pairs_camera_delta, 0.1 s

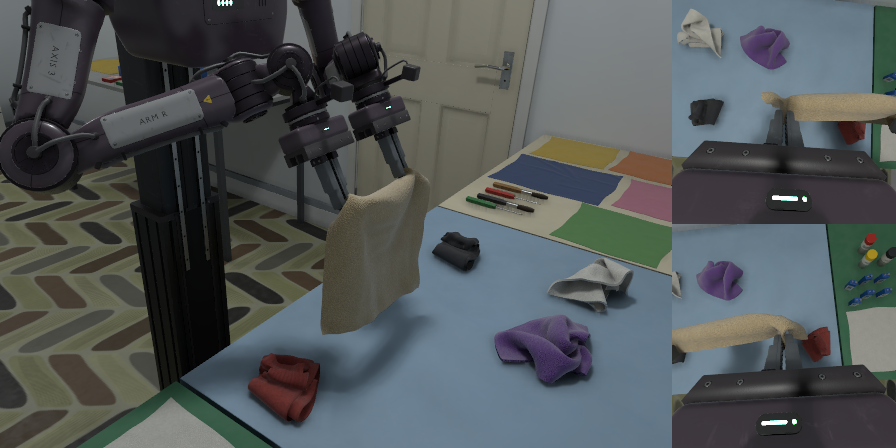R 7 -37 840, 37 92 11, -61 34 -71, 4. L 112 -96 966, 38 92 12, -61 34 -72, 4. Base. Camera 1425, 2 -90 -45

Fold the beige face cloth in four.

R: position x=+0 y=+0 z=+0 rotation rx=-0.1 ry=-0.1 rz=+0.0 grip=-4 | L: position x=+0 y=+0 z=+0 rotation rx=+0.0 ry=-0.2 rz=-0.1 grip=-4 | base forward=+0 left=+0 turn_left=+0.0
